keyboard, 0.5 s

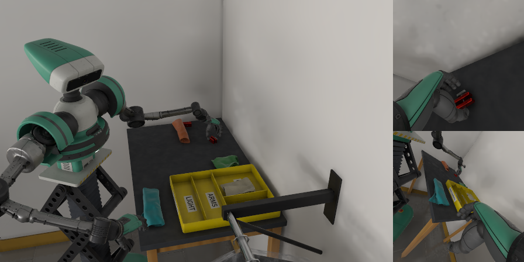R -249 924 976, 11 97 24, 43 -26 86, 68, tips 15 5 125, 21 88 125, 4 89 126, -13 89 122, -27 89 109. L 76 1031 1886, 1 100 1, -86 1 -51, 59, tips 15 -10 124, 21 -84 125, 4 -84 125, -13 -85 122, -28 -87 109. Base. Camera 1069, -1 47 88, 100 3 0

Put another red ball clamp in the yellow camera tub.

L> f14
